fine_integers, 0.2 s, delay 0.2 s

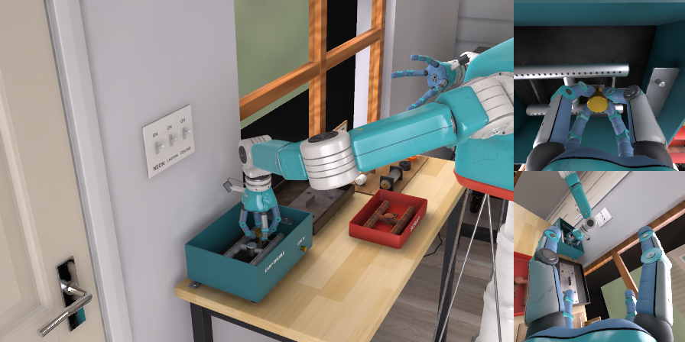R 341 -12 349, 34 94 -7, 94 -33 9, 126, tips 0 -73 123, 72 0 123, 0 72 123, -72 0 123. L 467 450 69, -1 0 -100, 83 -56 0, 20, tips 0 15 122, 18 0 122, 0 -19 122, -16 0 122. Base. Camera -396 1367 824, 62 -66 -42, -74 -67 -4
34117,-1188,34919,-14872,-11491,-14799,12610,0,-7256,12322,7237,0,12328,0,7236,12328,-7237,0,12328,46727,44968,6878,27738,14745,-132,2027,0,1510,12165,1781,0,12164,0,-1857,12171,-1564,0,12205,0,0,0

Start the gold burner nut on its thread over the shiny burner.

34105,-1104,34926,-14872,-11503,-14804,12610,0,-7253,12323,7235,0,12329,0,7235,12329,-7235,0,12329,46667,45272,6842,31390,908,-79,557,100,-1492,9822,-2623,-200,7313,200,2506,7309,2679,-300,8176,24,0,-1
